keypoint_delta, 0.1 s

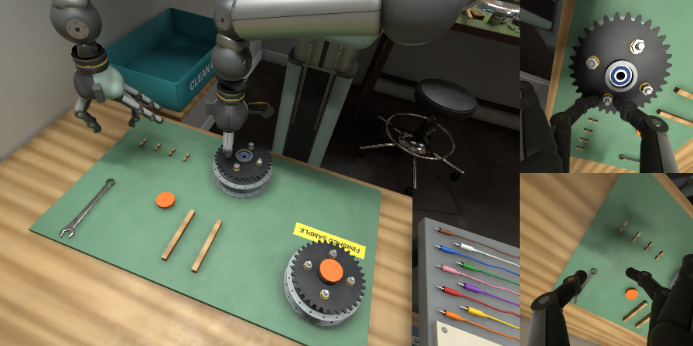R -293 481 533, 0 100 0, 94 0 35, 58, tips 0 -39 145, 23 103 129, 0 37 146, -23 101 131. L -24 524 528, 0 100 0, -3 0 -100, 19, tips 0 19 145, 23 -102 130, 0 -18 146, -23 -102 130. Base. Camera 626, 8 76 65, 99 -10 0

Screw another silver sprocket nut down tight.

R500500500496500499504500502t500500500i500500500m500500500r500502498 L500501500512500513487500487t500495499i500499500m500509497r500500501 B500500500
